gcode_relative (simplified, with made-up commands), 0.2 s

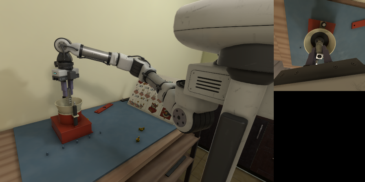R 773 204 1123, -1 0 -100, 35 -94 0, 22. Base. Camera 89 435 1362, 65 -69 -30, -71 -70 7

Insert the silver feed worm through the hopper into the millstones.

G91 G1 X0.4 Y-0.6 Z-17.2 A0.0 B0.0 C0.0 S0.2
